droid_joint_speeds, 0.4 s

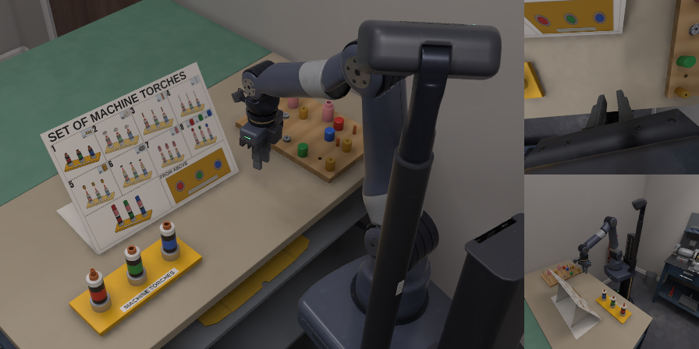R joints -9 23 95 1 62 -15, 455 67 137, 1 1 -100, 41 -91 -1, 21. Torso joints 520. Base. Camera -514 693 1147, 62 -40 -67, -54 -84 0

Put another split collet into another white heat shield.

[0.55, 0.15, -0.05, 0.00, -0.11, -0.39, 0.81, 0.000, 0.000, 0.000, 0.000]
